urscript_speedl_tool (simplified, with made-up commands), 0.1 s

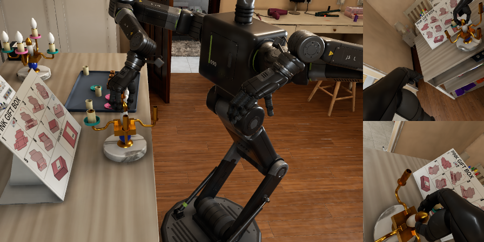R -170 605 1063, 0 100 0, -68 0 -73, 20, tips 16 30 123, 24 64 125, 6 65 125, -10 43 55, -22 42 51. L 214 469 815, -1 100 0, 97 1 23, 96, tips 15 12 123, 21 -106 124, 4 -106 125, -13 -107 122, -28 -104 102. Base. Camera 1652, 3 52 85, 100 -5 0

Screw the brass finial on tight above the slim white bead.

right: speedl(in_tool([-0.004, 0.002, 0.001, 0.00, 0.00, 2.02]), a=5)
right: rq_move(243)
right: set_thumb([0.000, 0.000, 0.000])
right: set_index([0.000, 0.000, 0.000])
right: set_middle([0.000, 0.000, 0.000])
right: set_ring([0.000, 0.000, 0.000])
right: set_little([0.000, 0.000, 0.000])
left: speedl(in_tool([0.000, 0.000, 0.000, 0.00, 0.00, 0.00]), a=5)
left: rq_move(0)
left: set_thumb([0.000, 0.000, 0.000])
left: set_index([0.000, 0.000, 0.000])
left: set_middle([0.000, 0.000, 0.000])
left: set_ring([0.000, 0.000, 0.000])
left: set_little([0.000, 0.000, 0.000])
set_base([0.000, 0.000, 0.00])
